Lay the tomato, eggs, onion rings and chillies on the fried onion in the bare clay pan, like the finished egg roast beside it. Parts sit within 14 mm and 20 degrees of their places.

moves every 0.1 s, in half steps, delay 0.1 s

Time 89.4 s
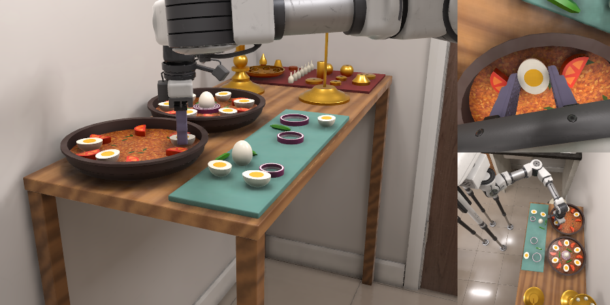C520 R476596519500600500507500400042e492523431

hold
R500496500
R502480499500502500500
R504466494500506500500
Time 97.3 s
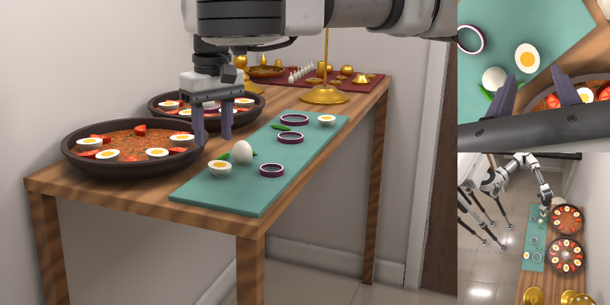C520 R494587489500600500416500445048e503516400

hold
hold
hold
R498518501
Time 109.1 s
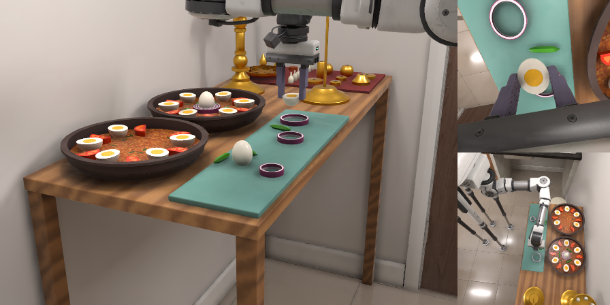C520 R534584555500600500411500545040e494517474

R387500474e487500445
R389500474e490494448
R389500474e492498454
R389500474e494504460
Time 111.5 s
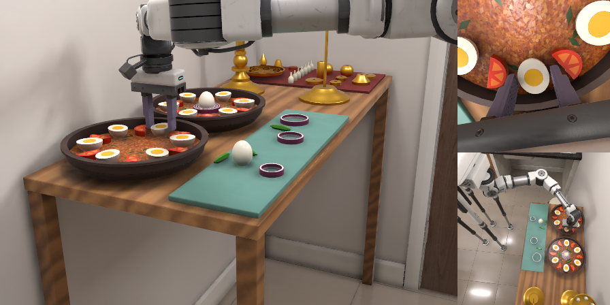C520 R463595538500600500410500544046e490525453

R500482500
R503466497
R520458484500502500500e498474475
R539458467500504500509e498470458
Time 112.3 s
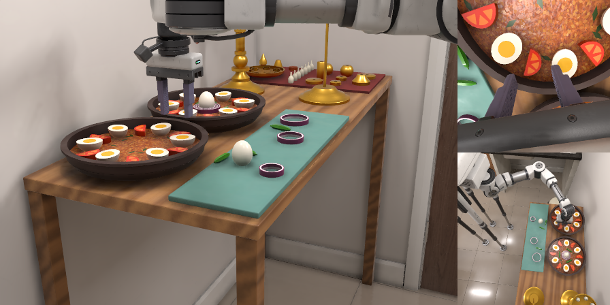C520 R475585528500600501411499546055e490518440

R582500431
R582500431499504498500e516494431
R583502430498504501500e518490436
R583502430498504501500e520494436
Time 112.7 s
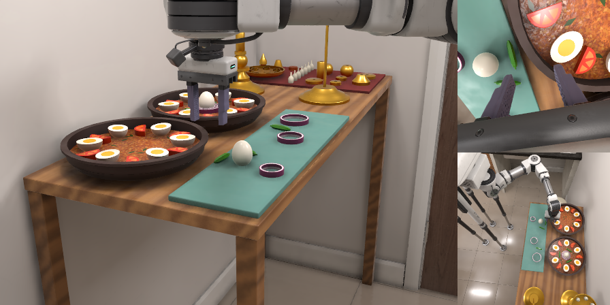C520 R493585514500600501413500549055e493517423

R582504431499504498500e523494439
R580504431499506498500
R573508438
R562510448499504498500
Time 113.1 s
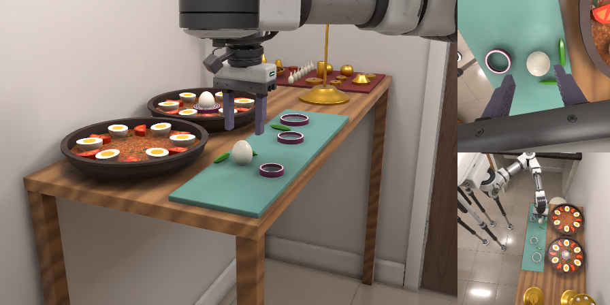C520 R510586499500600500415499552055e498516410

R544516463499504498500
R528518477500504500500
R514512491
R503504497
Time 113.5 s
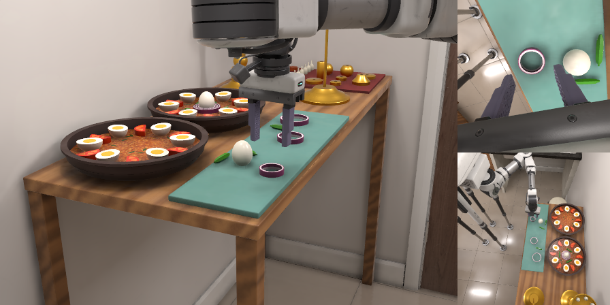C520 R521588490500600500416499555055e502517403

hold
hold
R500522500
R498544501
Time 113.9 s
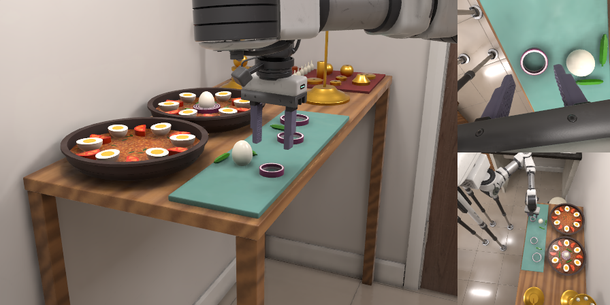C520 R521589490500600500416499555055e502517402

R498554501e494524508
R498550501
R500538500500502500500
R500524500
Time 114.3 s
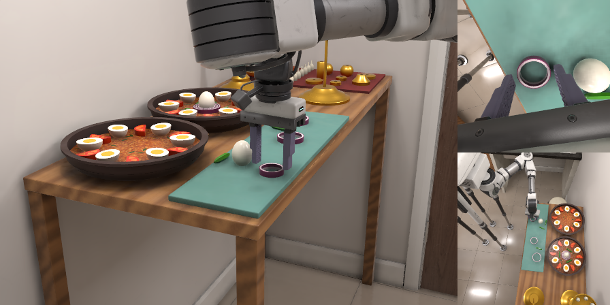C520 R521600490500600500416500555055e501522404

R500510500500500500500
hold
R500500500
R500500500500500500497
hold
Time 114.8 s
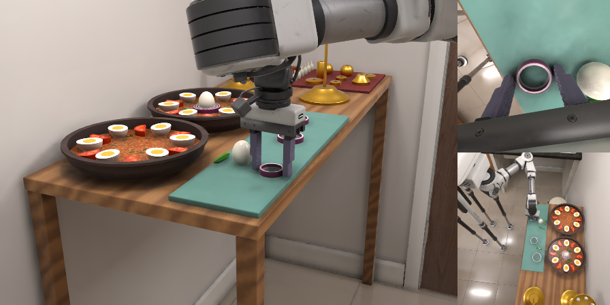C520 R521602490500600500417500555055e501524404

hold
R500500500500500500497
hold
R500500500500500500497
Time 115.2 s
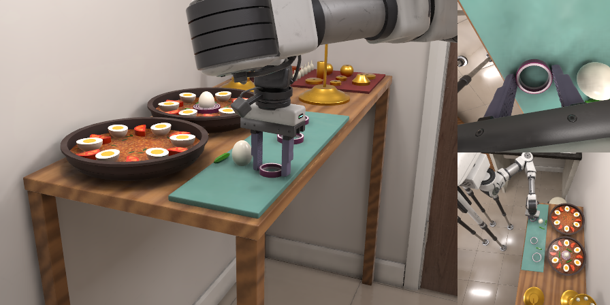C520 R521602490500600500417500555050e501524404

hold
R500500500500500500497
hold
hold
R500498500
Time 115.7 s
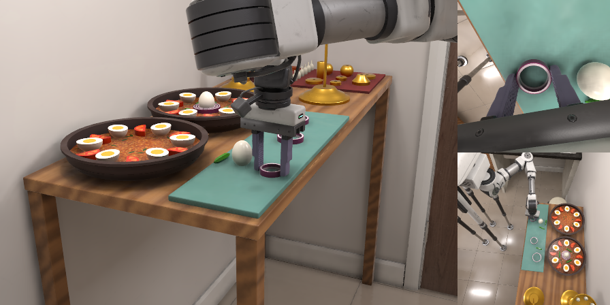C520 R521602490500600500417500555045e501524404

R500488500
R500474500500500500497
R500454500500500500496
R496438501500500500508
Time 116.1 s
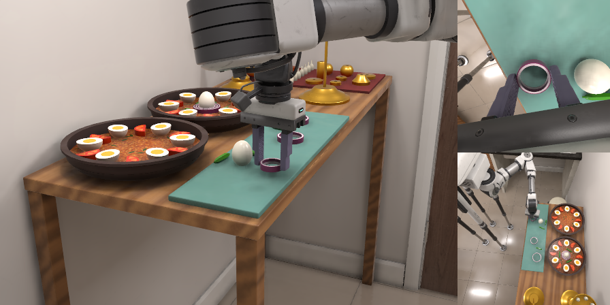C520 R521598490500600500417500555044e501523404

R474432511
R450436520e498460511
R424460531
R407486537
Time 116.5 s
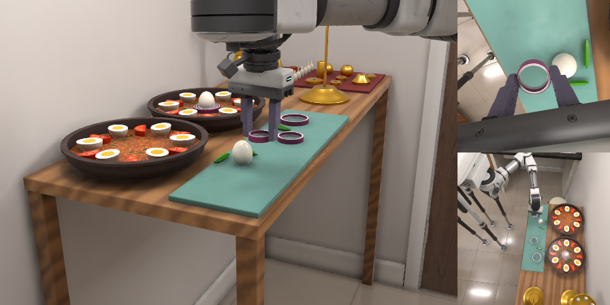C520 R513585493500600500417500555044e501515404

R400500540
R400502540e482506538
R400500540e482500540
R400500540e481502549
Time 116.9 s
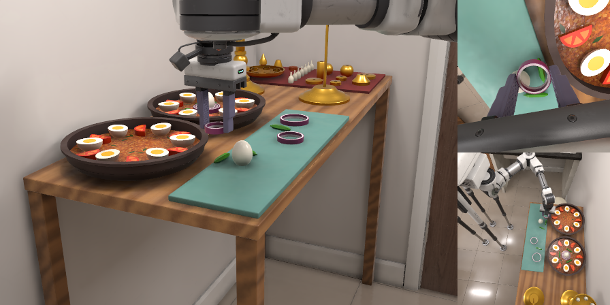C520 R492584502501600500417500555044e498516411

R400502540e482504551
R400502540e483508553
R401506539500500500500e484510557
R403512539e485514560
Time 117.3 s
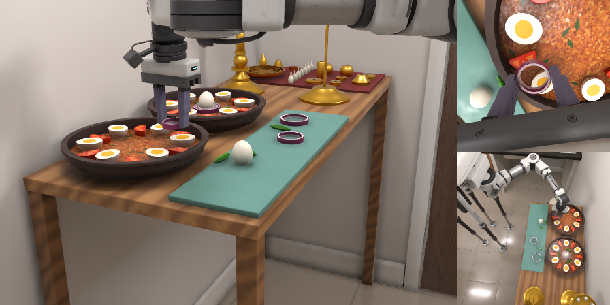C520 R470584510501600500417500555044e494517422

R416524532e487518560
R433534526e493520545
R459536517
R479532507
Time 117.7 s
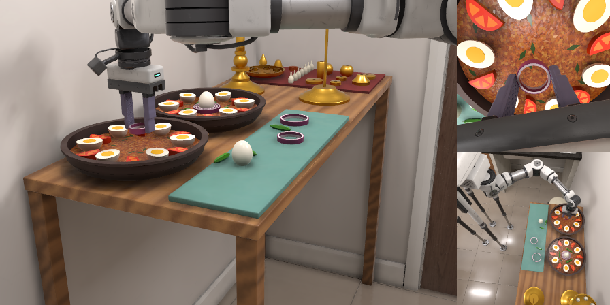C520 R454589516501600500417501555044e491520434

R492522501
hold
hold
hold
R500516500
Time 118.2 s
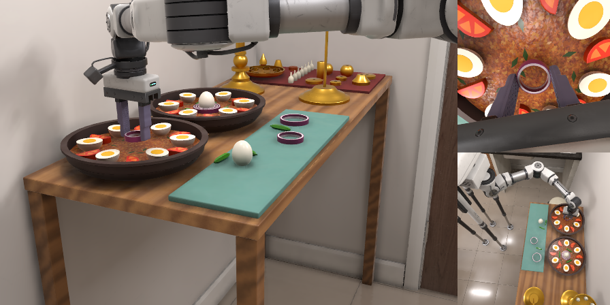C520 R452593517500600500417500555044e491523436

R500532500
R501530502
R500516500500500500510
R502506499500500500509
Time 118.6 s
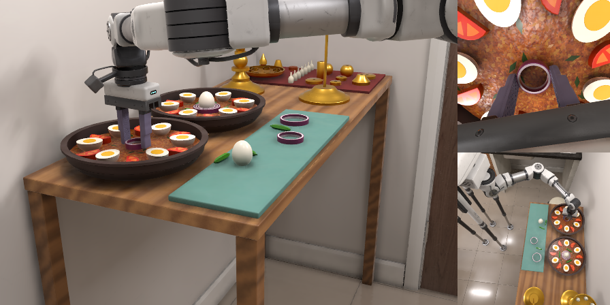C520 R452598517500600500417500555044e491526437

hold
hold
hold
hold
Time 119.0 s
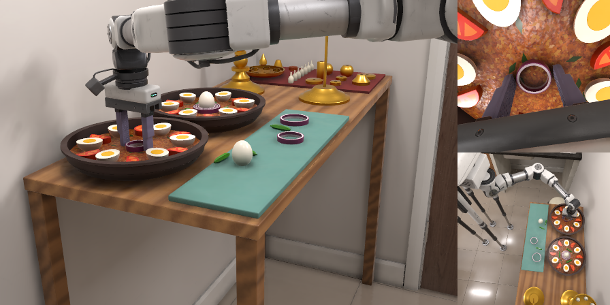C520 R452598517500600500417500555053e491526437

R500498500
R500484500
R503466501
R517454505e500470494
R535452509500500500513
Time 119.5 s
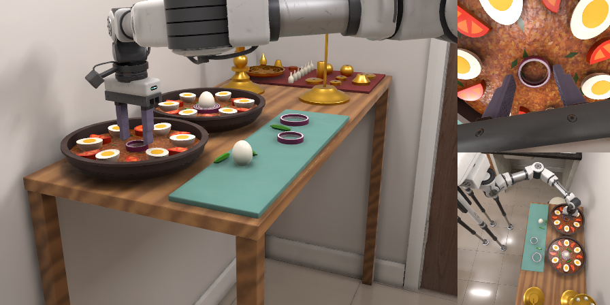C520 R453594517500600500417500555053e491525436

R565466515
R590484521
R602496523500500500500e501494496
R602500525e499492504
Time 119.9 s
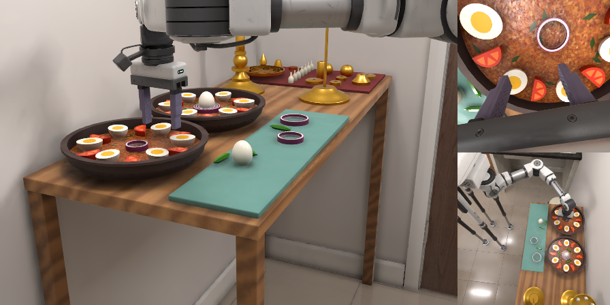C520 R468588521500600500417500555066e491520434

R603500527e499492509
R602502525e498498513
R602500525e497500522
R602500525500500500500e497500527
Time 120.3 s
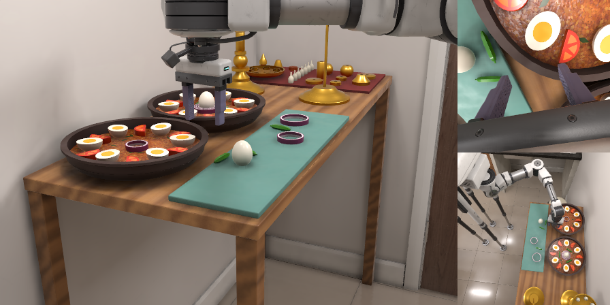C520 R491588526500600500417500555066e491519436

R604500525e497496535
R604502525
R603500527
R600500526
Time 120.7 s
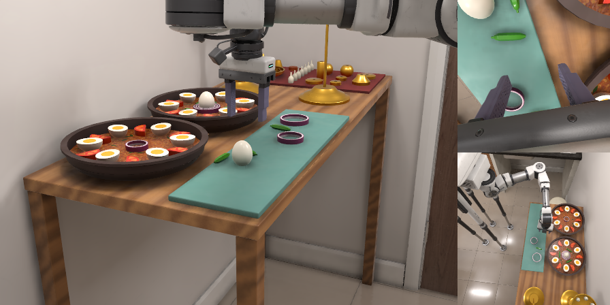C520 R513588532500600500416500555066e490519443

R593502522
R579504519e502500548
R558506515
R539506509
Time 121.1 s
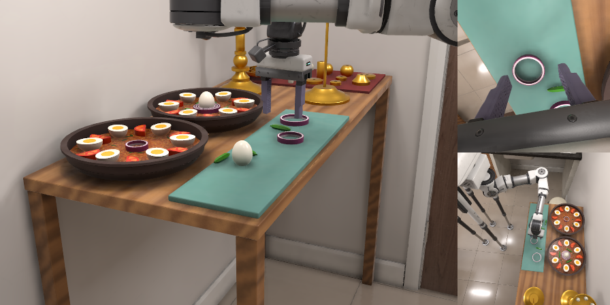C520 R533588536500600500417500555066e491519457

R520506503
hold
hold
hold
R498520501
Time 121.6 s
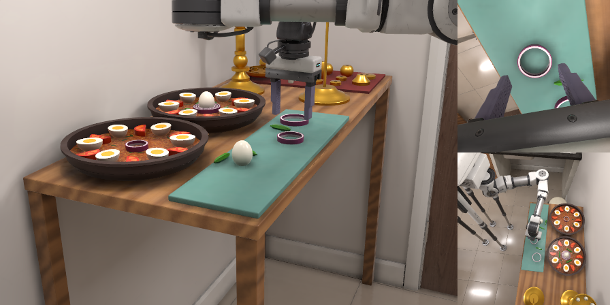C520 R535589537500600500417500555066e491520459

R498542501
R498552501
R498550501e501522504
R498538501e501514504
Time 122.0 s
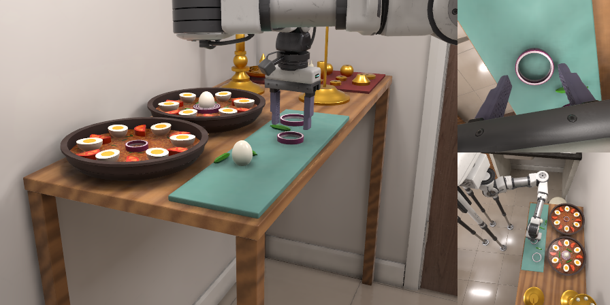C520 R535596537500600500417500555066e491524459

R500524500
hold
R500502500
hold
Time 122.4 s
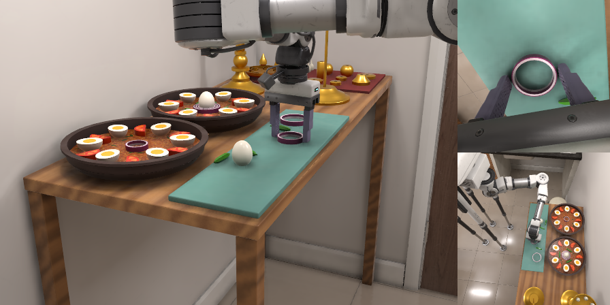C520 R535602537500600500417500555066e491527460

R500500500500500500497
R500500500500500500496
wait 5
R500500500500500500497
hold
